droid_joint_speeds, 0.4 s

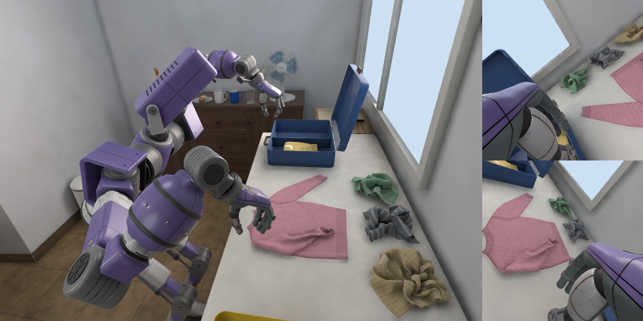R joints 106 68 -40 113 96 -93 4, 461 -261 223, -7 -5 -100, 76 64 -9, 31, tips 15 24 125, 21 70 125, 4 70 125, -12 70 121. L joints 49 124 1 116 115 -56 22, 440 342 282, 0 0 -100, -100 7 0, 21, tips 15 -28 124, 21 -64 126, 4 -65 126, -13 -65 122. Torso joints 332. Base. Camera 589 -750 690, -23 84 -49, 97 22 -7

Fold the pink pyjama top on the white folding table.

[0.00, 0.00, 0.00, 0.00, 0.00, 0.00, 0.00, 0.67, 0.000, 0.000, 0.000, 0.000, 0.000, 0.000, 0.000, 0.000, 0.000, 0.000, 0.000, 0.000, 0.30, -0.45, -0.23, -0.16, -0.22, -0.18, -0.24, 0.78, 0.000, 0.000, 0.000, 0.000, 0.000, 0.000, 0.000, 0.000, 0.000, 0.000, 0.000, 0.000, 0.001, 0.000, 0.000, 0.000]
